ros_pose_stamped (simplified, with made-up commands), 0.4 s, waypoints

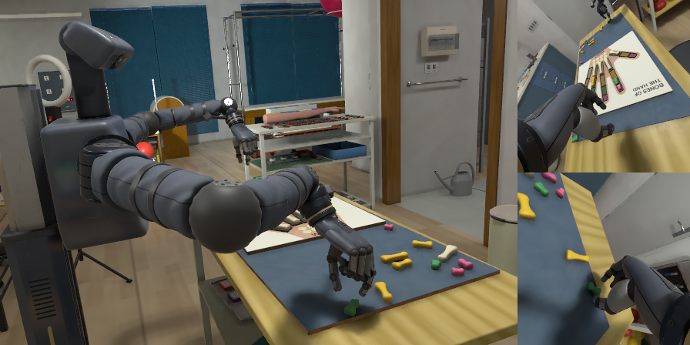R 467 -396 56, -15 -12 -98, 64 -77 0, 19, tips 15 23 124, 15 71 125, 7 43 74, -10 40 66, -22 39 59. L 520 410 163, 0 0 -100, -24 97 0, 20, tips 15 -23 125, 15 -71 126, 7 -44 74, -10 -41 66, -21 -39 60. Base. Camera 86 -1029 463, 31 92 -23, 94 -34 -8
right_pose: {position: {x: 0.4671, y: -0.3960, z: 0.0559}, orientation: {x: 0.935, y: 0.341, z: -0.092, w: 0.032}}
right_gripper: {position: 0.0193}
right_thumb: {thumb_x: 0.0150, thumb_y: 0.0226, thumb_z: 0.1245}
right_index: {index_x: 0.0151, index_y: 0.0706, index_z: 0.1255}
right_middle: {middle_x: 0.0065, middle_y: 0.0432, middle_z: 0.0738}
right_ring: {ring_x: -0.0098, ring_y: 0.0404, ring_z: 0.0659}
right_little: {little_x: -0.0216, little_y: 0.0391, little_z: 0.0593}
left_pose: {position: {x: 0.5200, y: 0.4099, z: 0.1629}, orientation: {x: -0.123, y: 0.992, z: 0.001, w: 0.001}}
left_gripper: {position: 0.0198}
left_thumb: {thumb_x: 0.0147, thumb_y: -0.0225, thumb_z: 0.1245}
left_index: {index_x: 0.0151, index_y: -0.0710, index_z: 0.1260}
left_middle: {middle_x: 0.0067, middle_y: -0.0436, middle_z: 0.0735}
left_ring: {ring_x: -0.0099, ring_y: -0.0405, ring_z: 0.0660}
left_little: {little_x: -0.0211, little_y: -0.0388, little_z: 0.0598}
base: {forward: 0.0000, left: 0.0000, turn_left: 0.000}

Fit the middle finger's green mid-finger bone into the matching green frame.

right_pose: {position: {x: 0.4675, y: -0.4014, z: 0.0459}, orientation: {x: 0.935, y: 0.339, z: -0.093, w: 0.034}}
right_thumb: {thumb_x: 0.0151, thumb_y: 0.0229, thumb_z: 0.1245}
right_index: {index_x: 0.0151, index_y: 0.0697, index_z: 0.1254}
right_middle: {middle_x: 0.0065, middle_y: 0.0434, middle_z: 0.0738}
right_ring: {ring_x: -0.0099, ring_y: 0.0404, ring_z: 0.0660}
right_little: {little_x: -0.0215, little_y: 0.0393, little_z: 0.0595}
left_pose: {position: {x: 0.5201, y: 0.4100, z: 0.1620}, orientation: {x: -0.123, y: 0.992, z: 0.001, w: 0.001}}
left_gripper: {position: 0.0196}
left_thumb: {thumb_x: 0.0149, thumb_y: -0.0222, thumb_z: 0.1245}
left_index: {index_x: 0.0143, index_y: -0.0715, index_z: 0.1258}
left_middle: {middle_x: 0.0066, middle_y: -0.0432, middle_z: 0.0733}
left_ring: {ring_x: -0.0099, ring_y: -0.0412, ring_z: 0.0647}
left_little: {little_x: -0.0209, little_y: -0.0387, little_z: 0.0597}
